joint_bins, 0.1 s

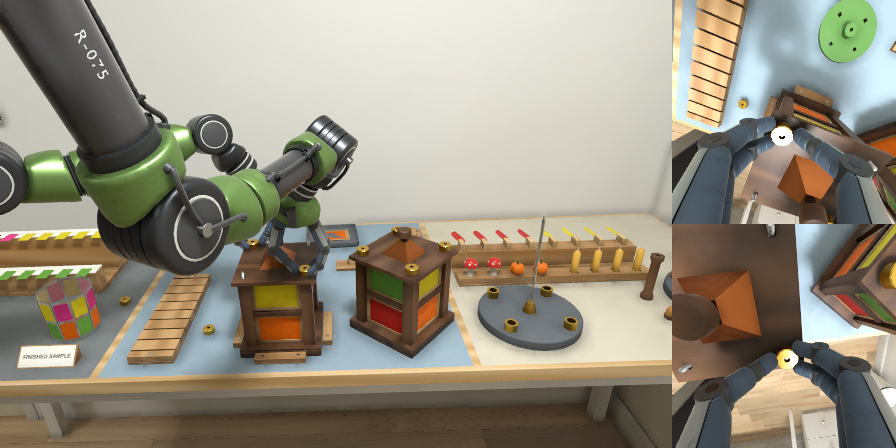R joints -11 12 84 34 -110 70, 494 -88 191, 3 -5 -100, 62 -78 6, 15, tips 0 -15 143, 12 17 145, -12 16 145. L joints -17 3 94 11 -62 161, 514 71 191, -5 3 -100, 83 -56 -6, 19, tips 0 19 145, 12 -18 147, -12 -17 147. Torso joints 844. Base. Camera -34 -633 624, 69 60 -42, 64 -77 -4

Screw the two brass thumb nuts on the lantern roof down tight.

128 126 131 128 135 138 0 128 126 130 128 129 129 128 129 129 129 129 126 134 124 114 0 128 118 122 128 136 124 128 136 125 128 128 128 128
